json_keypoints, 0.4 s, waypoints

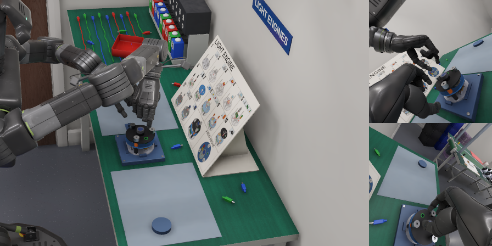R 508 -38 126, 0 0 -100, -38 -93 0, 12, tips 15 28 125, 15 65 125, 6 43 75, -10 40 66, -21 39 60. L 462 50 98, 36 -39 -85, -57 62 -53, 29, tips 15 -16 124, 15 -77 126, 6 -44 74, -10 -40 66, -21 -39 60. Base. Camera 163 -1469 1246, 24 76 -60, 97 -25 8
{"right": {"points": [508.6, -38.0, 246.2, 514.4, -23.5, 126.2, 502.4, -52.8, 126.2], "thumb": [14.9, 27.6, 124.6], "index": [15.3, 65.2, 125.4], "middle": [6.0, 43.4, 74.6], "ring": [-10.2, 40.3, 66.3], "little": [-21.1, 38.8, 59.9]}, "left": {"points": [419.4, 97.2, 199.3, 448.4, 65.2, 84.7, 476.2, 34.8, 110.6], "thumb": [14.9, -16.5, 124.3], "index": [14.9, -76.6, 125.6], "middle": [6.2, -43.7, 74.4], "ring": [-9.9, -40.4, 65.9], "little": [-21.5, -39.0, 59.6]}, "base": [0.0, 0.0, 0.000]}

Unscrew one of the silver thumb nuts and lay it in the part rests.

{"right": {"points": [518.2, -23.4, 228.1, 529.0, -11.9, 108.1, 506.8, -34.9, 108.1], "thumb": [14.4, 28.0, 124.2], "index": [15.1, 65.6, 125.5], "middle": [5.9, 44.1, 74.2], "ring": [-10.3, 40.4, 66.2], "little": [-20.7, 38.8, 60.0]}, "left": {"points": [419.3, 95.4, 197.0, 448.0, 63.3, 82.4, 475.9, 33.0, 108.2], "thumb": [15.1, -16.6, 124.3], "index": [14.7, -76.7, 125.6], "middle": [6.2, -43.9, 74.9], "ring": [-9.7, -39.6, 65.8], "little": [-21.5, -39.6, 59.3]}}
